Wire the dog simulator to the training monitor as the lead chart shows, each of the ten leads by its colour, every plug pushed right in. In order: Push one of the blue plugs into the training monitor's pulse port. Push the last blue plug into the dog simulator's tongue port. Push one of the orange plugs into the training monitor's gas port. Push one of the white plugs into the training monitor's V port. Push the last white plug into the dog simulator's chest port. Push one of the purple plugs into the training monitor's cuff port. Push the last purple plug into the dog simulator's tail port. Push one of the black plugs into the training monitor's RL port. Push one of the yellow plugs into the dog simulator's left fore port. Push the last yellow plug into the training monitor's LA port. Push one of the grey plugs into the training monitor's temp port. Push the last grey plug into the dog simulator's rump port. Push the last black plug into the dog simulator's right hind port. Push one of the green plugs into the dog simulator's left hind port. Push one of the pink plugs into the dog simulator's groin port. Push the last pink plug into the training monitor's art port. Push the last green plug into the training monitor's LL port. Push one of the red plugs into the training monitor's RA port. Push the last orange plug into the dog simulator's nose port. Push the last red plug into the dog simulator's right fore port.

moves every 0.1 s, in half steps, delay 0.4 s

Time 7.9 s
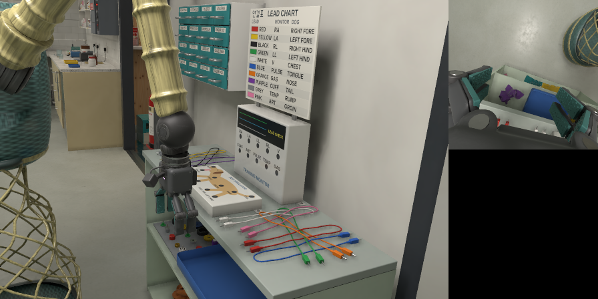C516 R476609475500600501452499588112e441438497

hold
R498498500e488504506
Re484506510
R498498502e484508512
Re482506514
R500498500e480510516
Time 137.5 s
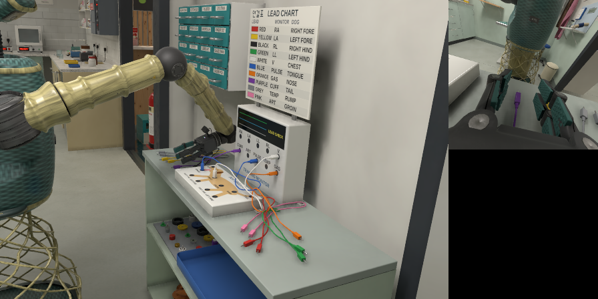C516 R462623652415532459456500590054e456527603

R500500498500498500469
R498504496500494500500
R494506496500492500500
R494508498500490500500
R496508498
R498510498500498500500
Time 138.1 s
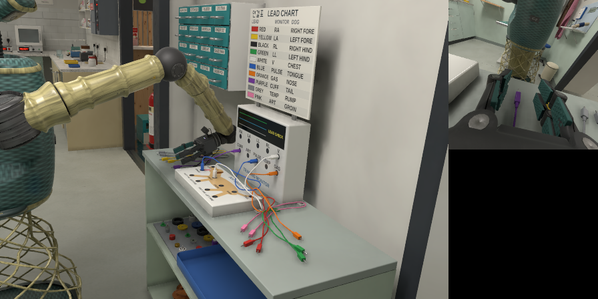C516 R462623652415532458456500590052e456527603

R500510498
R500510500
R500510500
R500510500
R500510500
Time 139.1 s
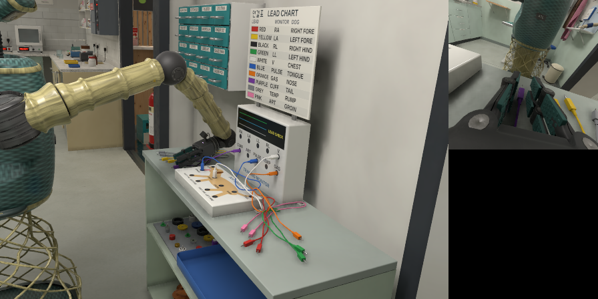C516 R461629651418532453451500587023e456531605

hold
hold
hold
hold
R500500500500500500477
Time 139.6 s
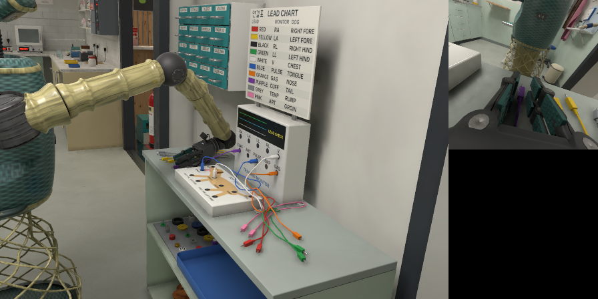C516 R461629651418532453451500587023e456531605

hold
hold
hold
hold
hold
R490482496
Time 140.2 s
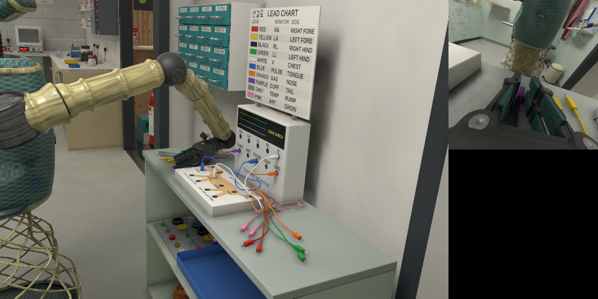C516 R461629651418532453451500587011e456531605

R478462488
R464444475502500498500
R455436465502500494500
R453436449502502486500
R457440433506502478500
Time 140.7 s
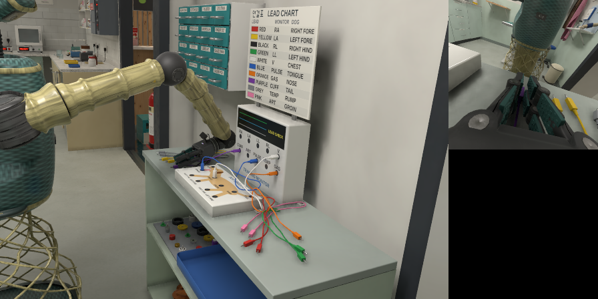C516 R459627651418532453451500587011e455526604

R481444420508504472500
R509446412508504468500
R529448412511504466500
R537450411511502464500
R541452413511502464500
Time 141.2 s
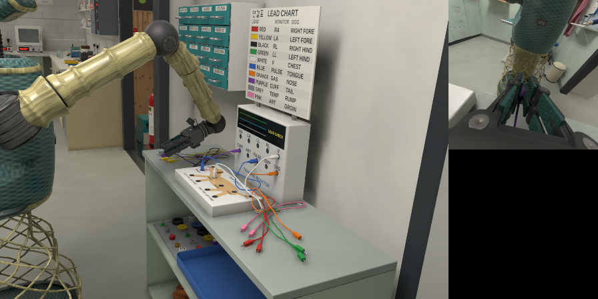C516 R448612639421542455452502587011e448502595

R545452413511500464500
R549454415513500464500e445426415
R549456415513500464500e445434413
R551458415513500464500e441442417
R553460415513500464500e441448419
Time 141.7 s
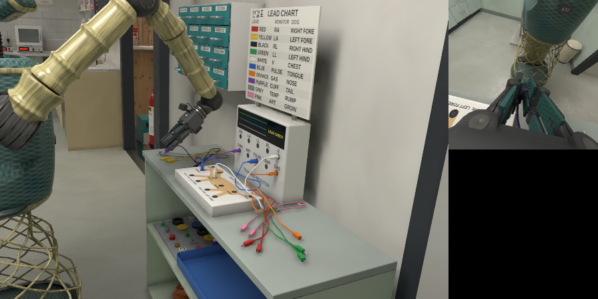C516 R456597612439571465457508590011e432469568

R557462417513498464500e445456419
R563468417515498464500
R571478421517498466500
R577486423517496466500
R585496431517496464500
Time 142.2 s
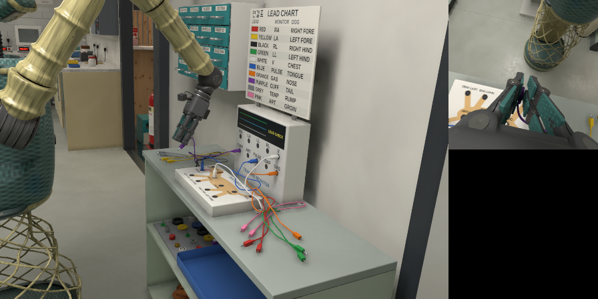C516 R470586589466591476461509592011e417454544

R589506439517496464500
R593520451519496466500
R597534460519494466500e529522444
R597544464519494468500
R592550469520494470500
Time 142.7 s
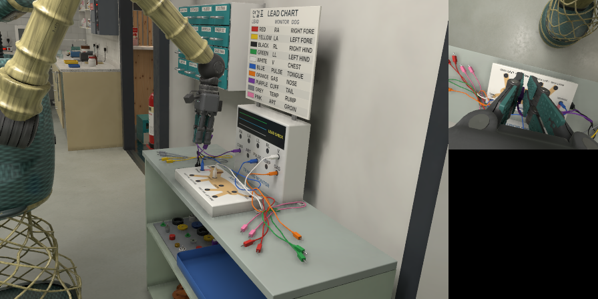C516 R489583570493599490461507592011e412451527

R578560479516496474500
R564570487512498482500
R540568495506498490500
R518558500
R506542502
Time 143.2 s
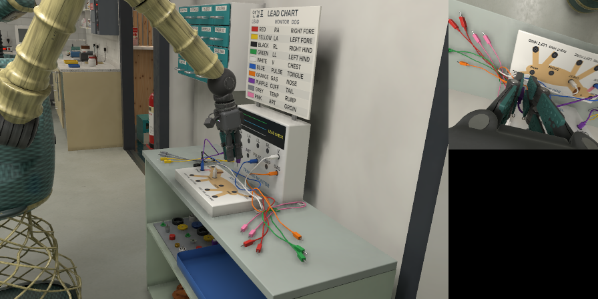C516 R514592559521597508458502591011e421458511

R502532502
R500522500
R500514500
hold
R498500502
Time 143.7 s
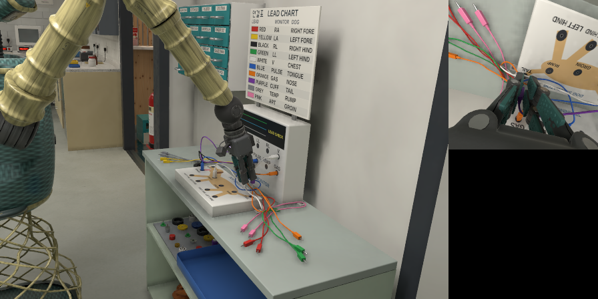C516 R523610558529595514456500590011e434467513

hold
hold
R500500500
hold
hold
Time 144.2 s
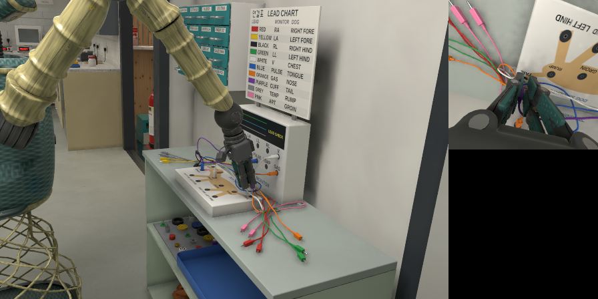C516 R523612558529595514456500590011e435468514

R496500500
R492502500
R492504500
R494506502
R498506502
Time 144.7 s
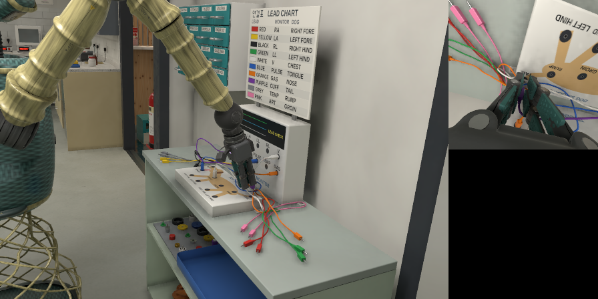C516 R524613558529595514456500590011e435468514

R500506500
R500508500
R500508500
R500508500
R500506500
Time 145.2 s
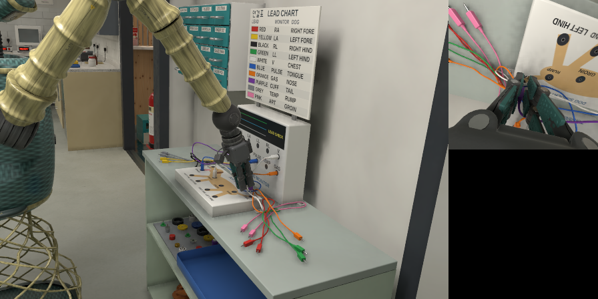C516 R522614558529595514456500590011e435468515

R500506500
R500508502
R500500500
hold
R500500500
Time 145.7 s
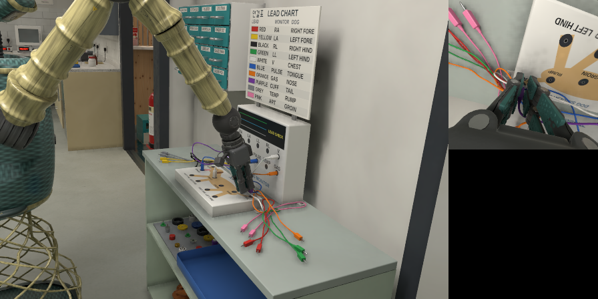C516 R522616557529595514456500590011e437469516

hold
hold
hold
R498498502
R500498504500502500500
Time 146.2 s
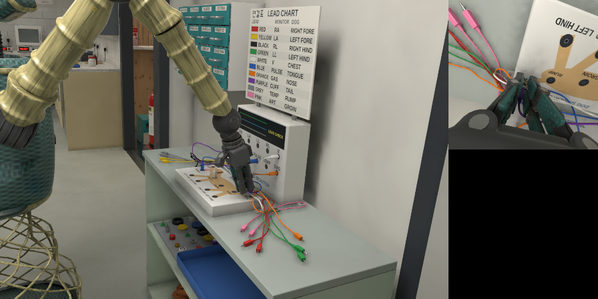C516 R522616557529595514456500590011e437469515

R506498506
R512498508
R516500508
R514500506
R514500508
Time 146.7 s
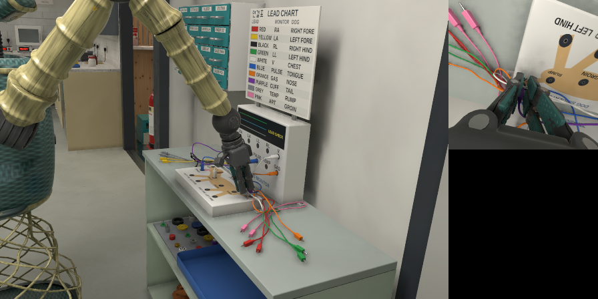C516 R522616558529595514457500590011e437469517

R512498508
R502498502
R488498494
R480498492
R482498492
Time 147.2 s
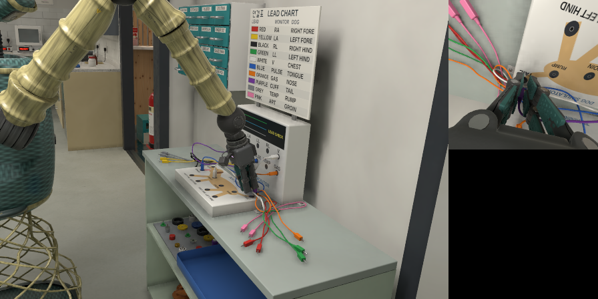C516 R526616560529595514457500590011e439470518

R490498496
hold
hold
hold
hold
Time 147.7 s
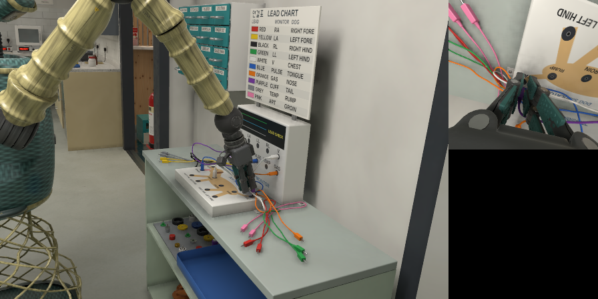C516 R524616558530594514457500590011e437469517

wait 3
R498498500500500502500
R498500500
R500504500
R500508500
R500510500
R498512500
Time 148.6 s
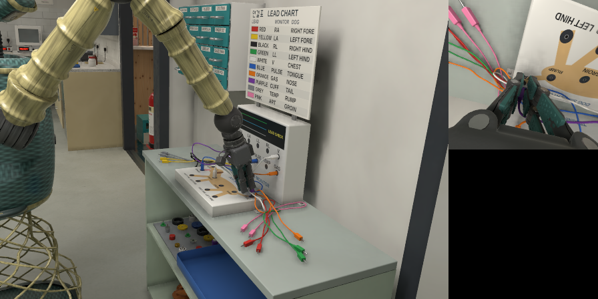C516 R523616558529595514457500590011e437469516

R498514500
R498516500
R500516500
R500518500
R500522500
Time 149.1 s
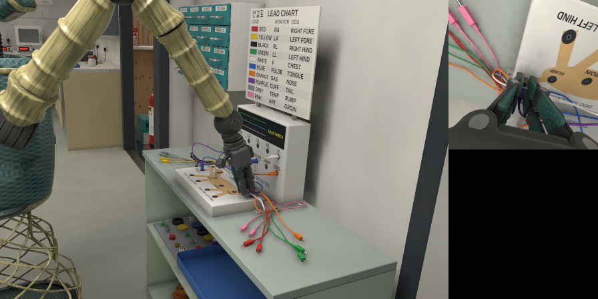C516 R523618558529595514457500590011e438470517

R500522500
hold
R502502500498500502500
R500502500
hold
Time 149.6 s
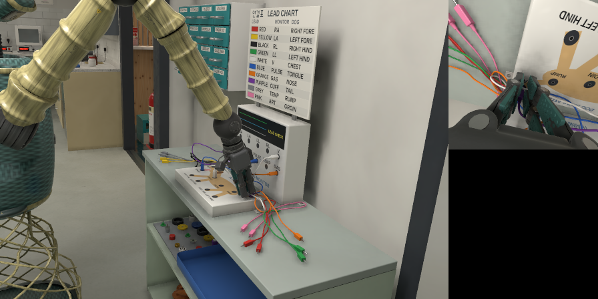C516 R523620558530594514457500590011e439471518

hold
hold
hold
R500502500498500504500
R500502500498500504516
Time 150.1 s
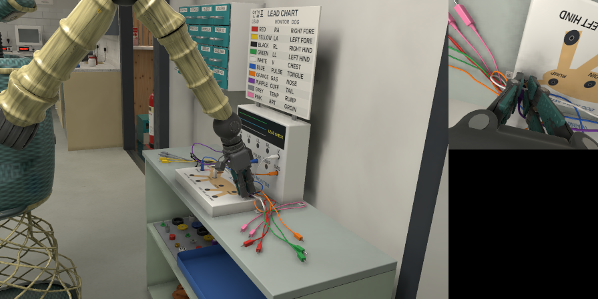C516 R523620558530594514457500590011e439470518

hold
hold
hold
R498498502
R498492502
R498486502
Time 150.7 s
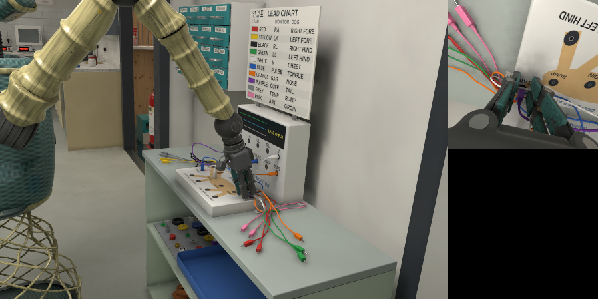C516 R523620558529595513457500590027e439471518

R498488502
hold
R500500500
hold
hold
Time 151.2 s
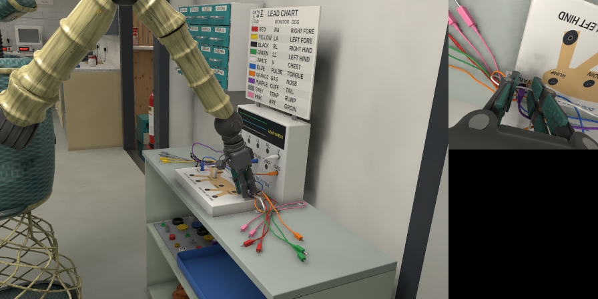C516 R523619558529595513457500591027e438470518

R508496504504498492492
R518494508508498482500
R522494510510500480500
R522494510510500480500
R522492510510500478500
